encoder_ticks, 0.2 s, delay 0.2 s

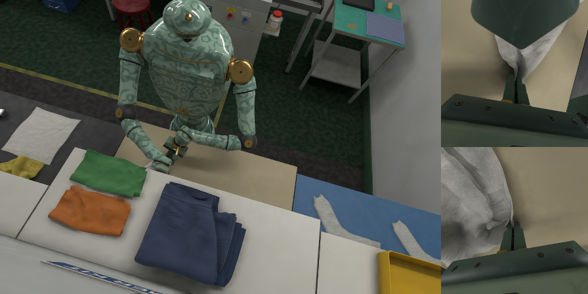R joints 60 -1 -70 63 63 -93 -97, 552 25 17, 30 3 -95, -6 100 1, 2. L joints 49 26 -81 114 60 -82 101, 367 -11 25, 21 -40 -89, -15 -92 37, 3. Torso joints 344. Base. Camera 849 273 1198, -46 -3 -89, -25 96 10
2728,2042,1247,2763,2759,990,948,2,2610,2348,1127,3343,2729,1120,3198,3,344,0,0,2048

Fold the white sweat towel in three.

2702,2108,1251,2970,2746,841,1168,2,2673,2340,1106,3408,2869,956,3279,2,344,0,0,2048
